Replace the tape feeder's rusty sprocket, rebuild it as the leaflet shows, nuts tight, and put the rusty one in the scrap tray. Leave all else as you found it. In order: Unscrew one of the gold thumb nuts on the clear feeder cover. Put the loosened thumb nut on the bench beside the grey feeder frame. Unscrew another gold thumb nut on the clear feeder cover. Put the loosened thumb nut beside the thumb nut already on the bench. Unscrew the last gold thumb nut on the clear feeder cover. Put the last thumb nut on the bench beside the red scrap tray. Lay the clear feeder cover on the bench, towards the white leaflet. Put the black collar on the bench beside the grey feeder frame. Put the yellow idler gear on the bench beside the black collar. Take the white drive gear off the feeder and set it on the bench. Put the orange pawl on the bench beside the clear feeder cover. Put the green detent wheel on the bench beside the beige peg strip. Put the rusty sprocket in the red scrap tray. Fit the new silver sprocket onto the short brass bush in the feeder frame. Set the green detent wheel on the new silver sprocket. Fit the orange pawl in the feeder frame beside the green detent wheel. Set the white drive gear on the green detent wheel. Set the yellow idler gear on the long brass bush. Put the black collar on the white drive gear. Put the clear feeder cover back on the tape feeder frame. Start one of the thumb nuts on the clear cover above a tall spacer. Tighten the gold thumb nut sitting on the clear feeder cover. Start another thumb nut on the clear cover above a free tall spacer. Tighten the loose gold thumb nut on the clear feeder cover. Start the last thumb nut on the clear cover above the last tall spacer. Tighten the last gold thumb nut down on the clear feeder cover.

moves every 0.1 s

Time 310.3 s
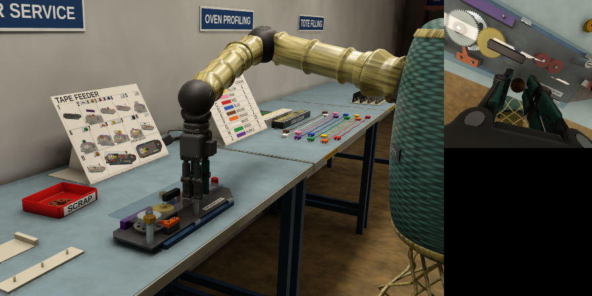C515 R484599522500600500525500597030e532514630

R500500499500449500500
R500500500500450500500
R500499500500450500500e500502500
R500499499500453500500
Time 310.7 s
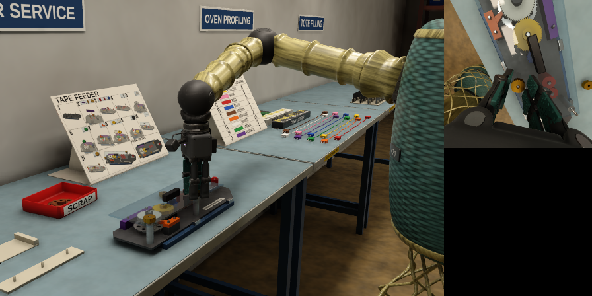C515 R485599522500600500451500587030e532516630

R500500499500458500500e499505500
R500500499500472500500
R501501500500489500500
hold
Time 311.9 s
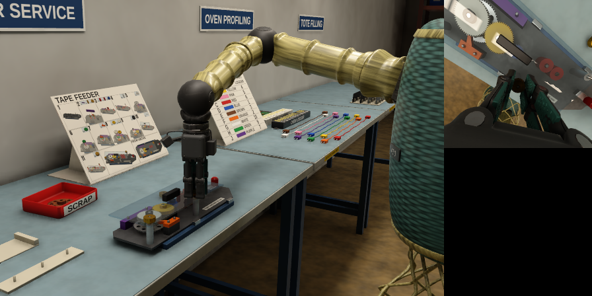C515 R484599522500600500525500597021e532515630

R501500499500551500500
R501500499500551500500e500497499
R501500499500550500500
R501500499500550500500
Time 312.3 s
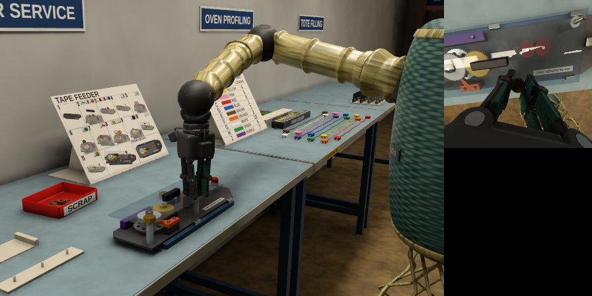C515 R484599522500600500586500551021e532513630

R501500499500551500500e500497499
R500500499500551500500
R500500499500551500500
R500500499500551500500e500497499
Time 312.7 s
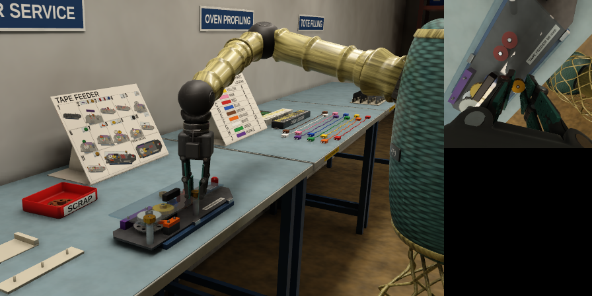C515 R484599522500600500597500476021e532511629

R501500499500551500500
R501500499500551500500
R501500499500551500500e499497498
R500500499500551499500
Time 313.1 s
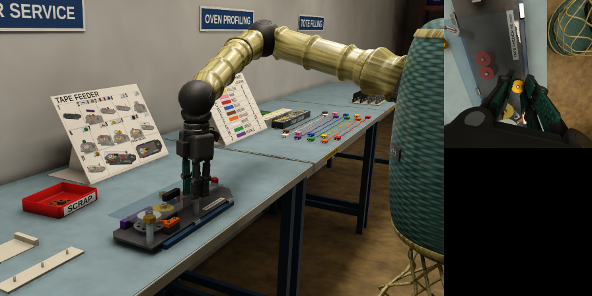C515 R484599522500600500553500415021e532510629

R500499499500551499500
R501499499500550500500e500496498
R501499499500550500500
R501499499500551500500
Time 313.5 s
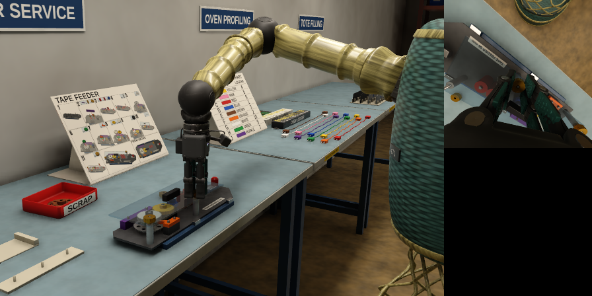C515 R484599522500600500478500402021e532507628

R500499499500551500500e499496497
R500499499500551500500
R501499499500551500500
R501499499500551500500
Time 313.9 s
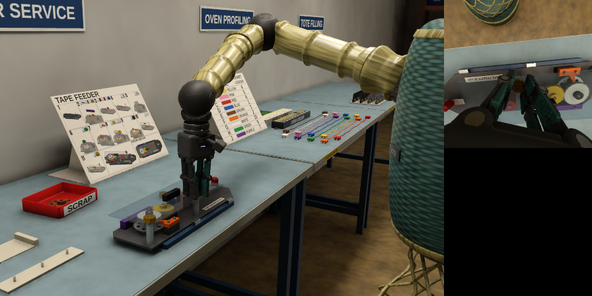C515 R484599522500600500417500445021e532505627

R501499499500548500500e500496498
R501499499500543500500
R500500499500487500500
hold
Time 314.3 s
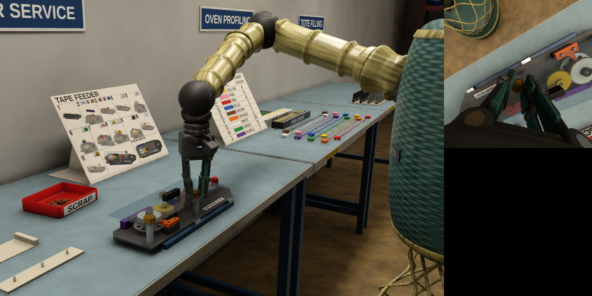C515 R484599522499600500406500465022e532503626

hold
hold
hold
R500499500500498500515
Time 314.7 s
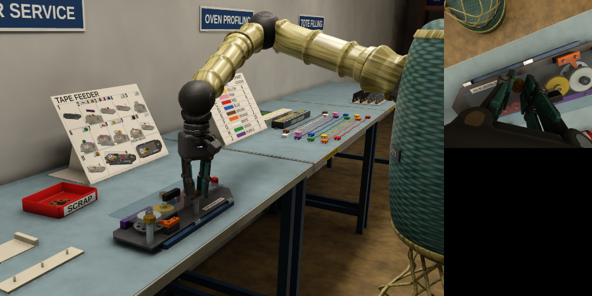C515 R484599522499600500409500459021e532503626

R500499500499498499511
hold
R500499500500499500500
R500494499
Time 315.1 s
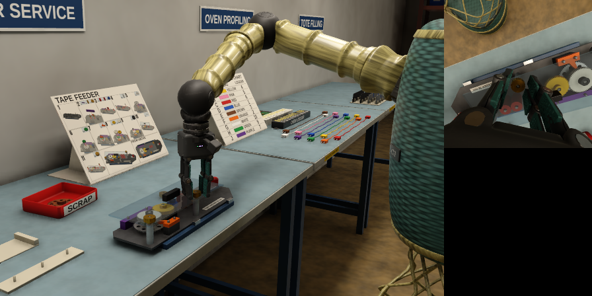C515 R484599522500600500409500458032e532504627

R500487499500498500500
R500481501500494500500
R498480505500488500500
R493487512500480500500
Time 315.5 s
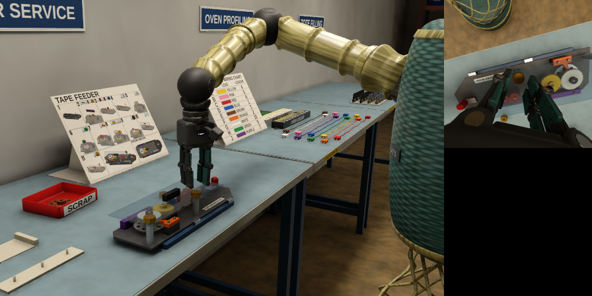C515 R484591524500600500416500446032e535501628

R489495520500472500500
R485500527500465500500e511512516
R483502531500461500500e511514516
R483503532500459500500e511512514
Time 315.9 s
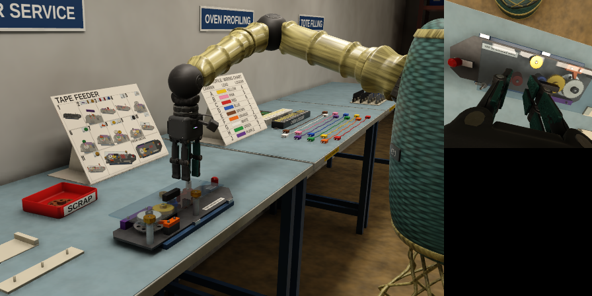C515 R476591536500600499456499410032e539505634

R482503532501459500500e510511513
R483502531501459500500
R483502531500458500500
R483502532500459501500
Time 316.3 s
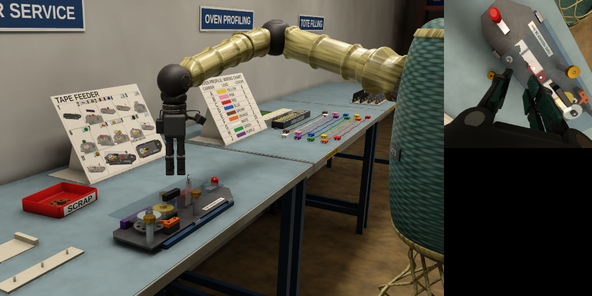C515 R468592549501600500518499402032e543509640

R482502532500459501500
R482502531500458500500e507511508
R483503530500459500500e506511507
R487511523500463500500e503511505
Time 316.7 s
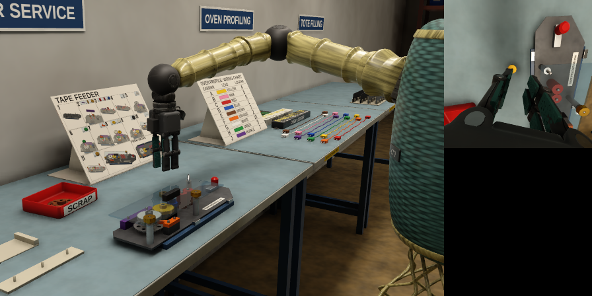C515 R460594563501600499571499430032e546513644

R492519515501470501500e501510503
R497528506501482501500e498513501
R500532501
R500526500
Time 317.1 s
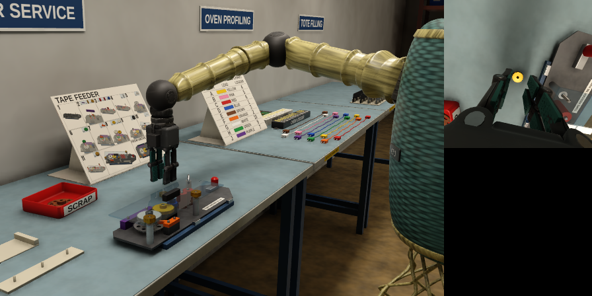C515 R458606565501600500585500448032e545519644

R500518500
R501508499
hold
hold
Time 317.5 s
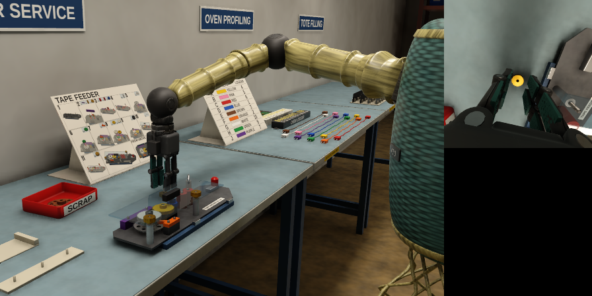C515 R458609565500600500585500448032e545521644

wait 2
R500502500
R500506499500501500500
R500511499
R500513499
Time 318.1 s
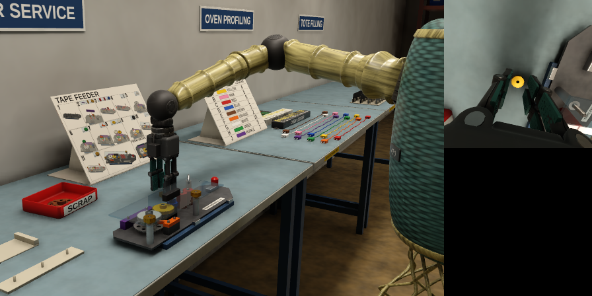C515 R458612565500600500585500447032e544522644

R500512500
R500508500
hold
hold
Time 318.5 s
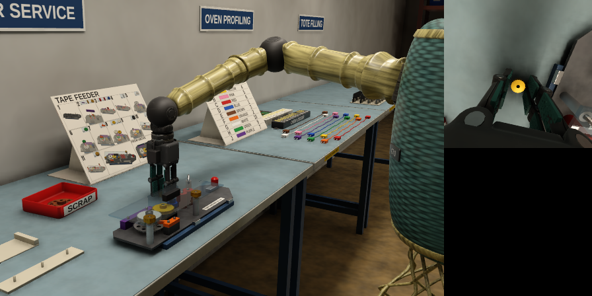C515 R458616565500600500585500447032e544523643

R501500499
hold
R500500499
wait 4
R500500499500500500480
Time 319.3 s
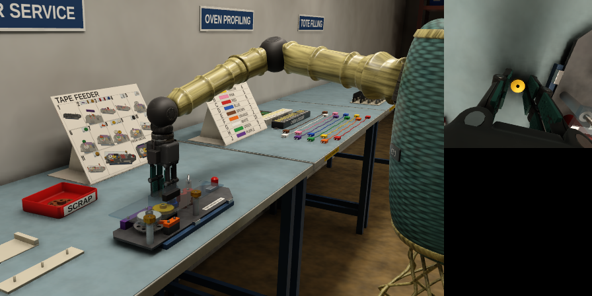C515 R458616565500600500585500447032e544523643

hold
hold
hold
hold
hold
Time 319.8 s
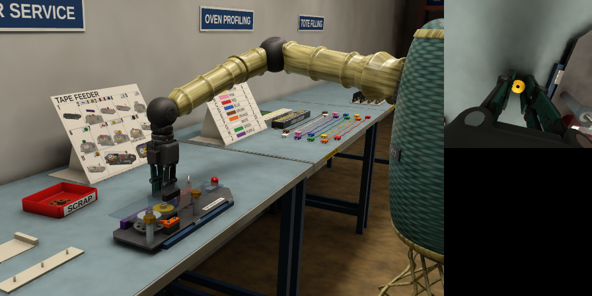C515 R458616565500600500585500447021e543523643

R500493500
R500485500
R500476499
R500471499
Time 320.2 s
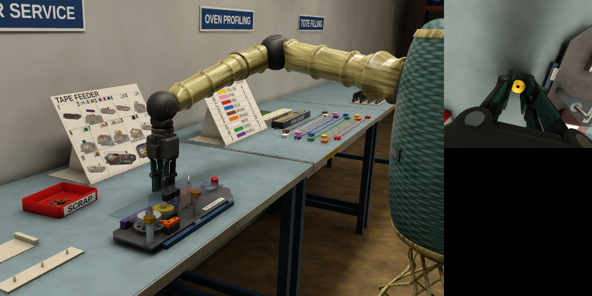C515 R458610565500600500585500447021e544520644

R500468500
R500469500500498500500e505490502
R501474499500485499500e504495502
R502479498500469499500
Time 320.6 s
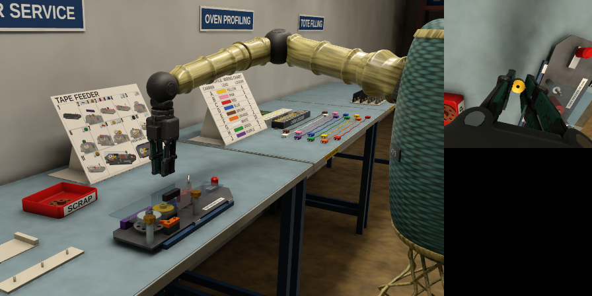C515 R458597565500600500589500455021e547516645

R507485495500457500500
R512490493500450500500
R515495492500447500500e505502504
R515497491500446500500e504505504
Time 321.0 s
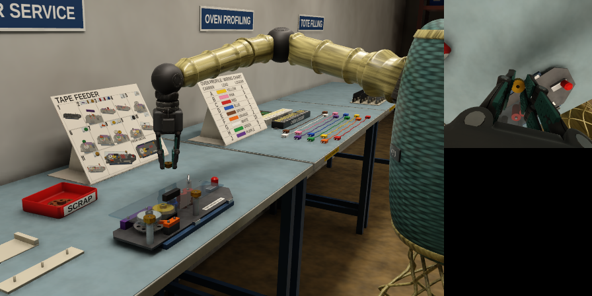C515 R463593563500600500597500526021e549515646

R515498491500446499500e504504504
R515497491500446499500e505501504
R515497492500446500500e505502504
R516497491500446500500e505502504
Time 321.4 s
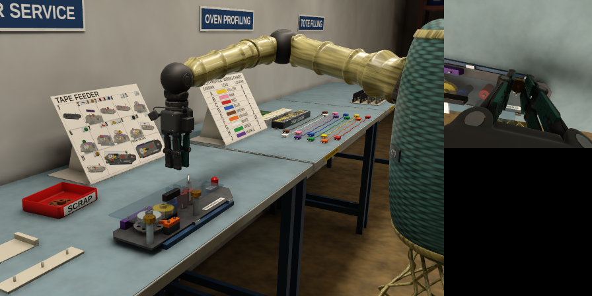C515 R470592560500600500546500589021e551517648

R515498491500446499500e503503503
R515498491500446499500
R512501493500450500500
R508507496500458500500
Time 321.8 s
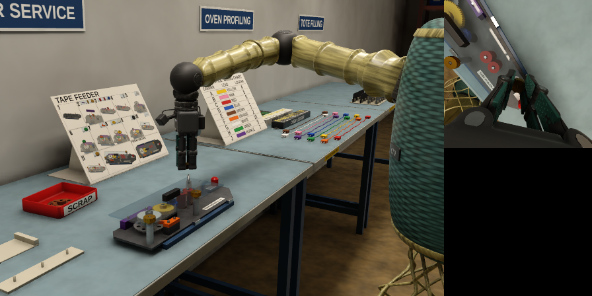C515 R476592557499600500469499595021e552517649

R504508498500472499500
R501505499500488500500
R500501499500497500500
hold
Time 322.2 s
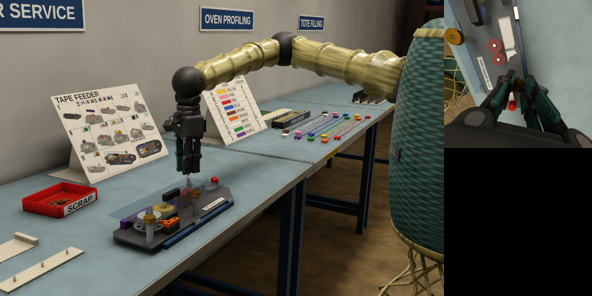C515 R477594556500600500445500584021e552518649

hold
hold
hold
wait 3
R500501500
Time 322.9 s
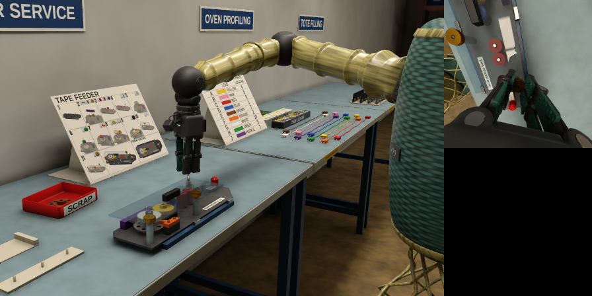C515 R477594556500600500445500584021e552518649

R500503500
R500505499
R500505499
R500505500
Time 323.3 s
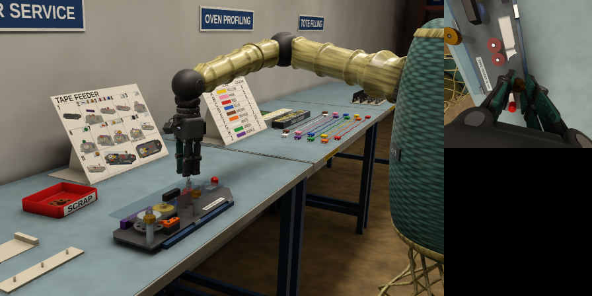C515 R477596556500600500445500584021e552519649

R500499499
R500497499
hold
hold
